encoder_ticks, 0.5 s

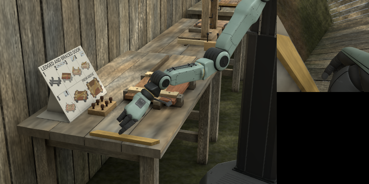R joints 14 37 55 -7 -42 -41, 831 -223 55, 18 -57 -80, 95 31 0, 30, tips 19 22 149, 19 90 150, 8 52 90, -13 49 80. Torso joints 670. Base. Camera 2073 911 870, -71 -60 -36, -64 77 -1
2204,2466,2670,1964,1570,1577,30,19,22,149,19,90,150,8,52,90,-13,49,80,670,0,0,2048

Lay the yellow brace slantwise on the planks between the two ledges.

2207,2468,2645,1979,1601,1562,30,20,22,149,19,90,150,9,52,90,-13,48,79,670,0,0,2048
